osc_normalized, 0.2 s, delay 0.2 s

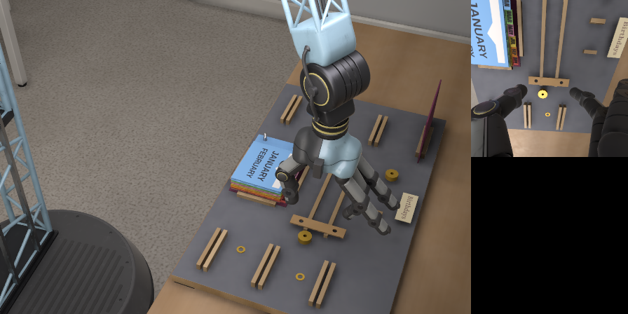R 763 -94 93, 0 1 -100, 100 -8 0, 83, tips 0 -56 176, 30 123 158, 0 50 178, -30 120 161. Camera 867 -978 1002, -21 71 -67, 96 28 -1

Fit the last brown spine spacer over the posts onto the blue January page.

[0.000, -0.001, -0.013, 0.000, 0.000, 0.000, -0.10, 0.000, 0.000, 0.000, 0.000, 0.000, 0.000, 0.000, 0.000, 0.000, 0.000, -0.004, 0.006]
